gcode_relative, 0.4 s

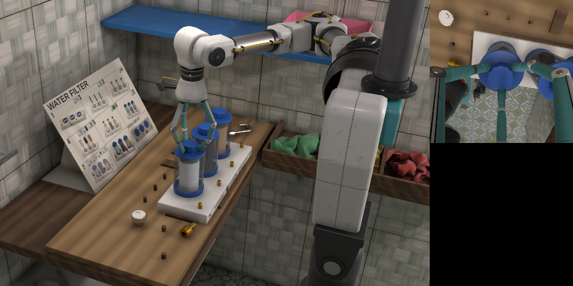R 453 -308 976, 1 1 -100, -33 -94 -2, 41, tips 0 -27 199, 22 13 199, -24 15 199. Base. Camera -25 841 1702, 29 -82 -50, -93 -36 5

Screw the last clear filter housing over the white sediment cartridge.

G91 G1 X-1.1 Y-0.1 Z0.8 A-0.4 B-0.1 C24.1 S54.7
M100 (thumb) 0.0 -7.6 0.8
M100 (index) 9.2 4.0 0.7
M100 (middle) -5.3 1.9 -0.1
